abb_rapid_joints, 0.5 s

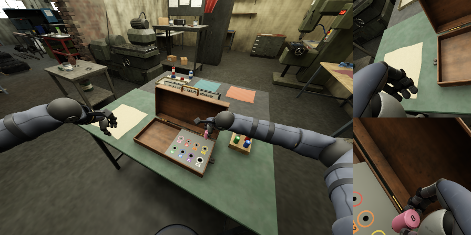R joints 73 46 -85 109 42 -72 71, 568 -175 172, -1 0 -100, 100 -4 -1, 22, tips 15 29 124, 24 66 125, 6 64 125, -10 43 56, -22 42 51. L joints 83 74 -81 123 61 -70 53, 501 302 274, 0 0 -100, -100 0 0, 34, tips 15 -22 124, 21 -72 125, 4 -71 125, -13 -73 122, -28 -74 109. Torso joints 821. Base. Head 0 42. Camera 134 0 679, 74 0 -67, 0 -100 0
T_ROB_R: MoveAbsJ [72.7,46.2,-85.0,108.5,41.7,-72.5,71.2], vmax, fine, tool0;
T_ROB_R: g_MoveTo 21.5;
T_ROB_R: Set_thumb [15.1,28.5,124.0];
T_ROB_R: Set_index [23.9,66.1,125.3];
T_ROB_R: Set_middle [5.9,64.0,124.9];
T_ROB_R: Set_ring [-10.0,43.2,55.6];
T_ROB_R: Set_little [-22.0,42.1,50.9];
T_ROB_L: MoveAbsJ [83.1,74.3,-80.7,123.4,60.9,-69.5,53.3], vmax, fine, tool0;
T_ROB_L: g_MoveTo 34.1;
T_ROB_L: Set_thumb [14.6,-22.4,123.8];
T_ROB_L: Set_index [21.0,-71.5,125.0];
T_ROB_L: Set_middle [3.9,-71.4,125.4];
T_ROB_L: Set_ring [-12.5,-72.7,121.6];
T_ROB_L: Set_little [-27.8,-74.4,109.5];
Set_torso [821.2];
Set_base [0.0,0.0,0.0];
Set_head [0.1,42.0];

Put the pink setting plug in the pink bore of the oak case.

T_ROB_R: MoveAbsJ [74.4,24.8,-85.8,90.0,40.8,-74.7,73.1], vmax, fine, tool0;
T_ROB_R: g_MoveTo 7.1;
T_ROB_R: Set_thumb [16.4,47.4,118.0];
T_ROB_R: Set_index [22.2,55.6,122.4];
T_ROB_R: Set_middle [5.9,55.1,121.2];
T_ROB_R: Set_ring [-10.1,43.5,55.5];
T_ROB_R: Set_little [-21.6,42.1,50.8];
T_ROB_L: MoveAbsJ [83.1,74.3,-80.6,123.4,61.0,-69.6,53.3], vmax, fine, tool0;
T_ROB_L: Set_thumb [14.6,-22.6,124.3];
T_ROB_L: Set_middle [3.9,-71.1,124.9];
T_ROB_L: Set_ring [-12.6,-72.9,121.6];
T_ROB_L: Set_little [-27.9,-74.0,109.2];
Set_head [0.3,42.0];
